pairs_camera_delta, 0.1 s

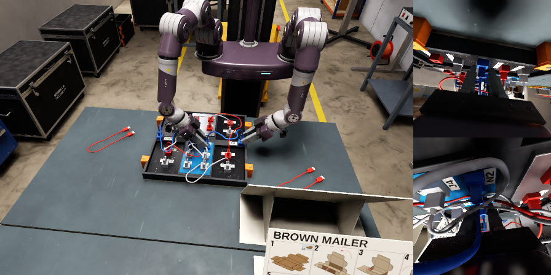R -10 18 1075, 64 60 48, 9 -68 73, 27. L 162 4 1092, -73 43 53, -12 68 -72, 27. Base. Camera 837, 0 -72 -69

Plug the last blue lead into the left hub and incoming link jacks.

R: position x=+0 y=+1 z=-1 rotation rx=+0.0 ry=-0.2 rz=+0.1 grip=+6 | L: position x=-1 y=+1 z=+0 rotation rx=-0.1 ry=+0.3 rz=-0.3 grip=+6 | base forward=+0 left=+0 turn_left=+0.0
